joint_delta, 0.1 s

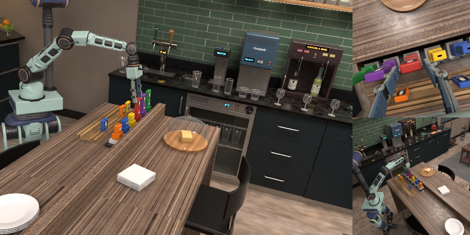R joints -28 42 37 62 -28 73 22, 480 469 189, 14 12 -98, 63 -78 0, 62. Torso joints 452. Base. Camera 2030 -442 842, -73 57 -39, 57 81 12

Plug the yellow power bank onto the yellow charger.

R499498500495502507498500 B500500500
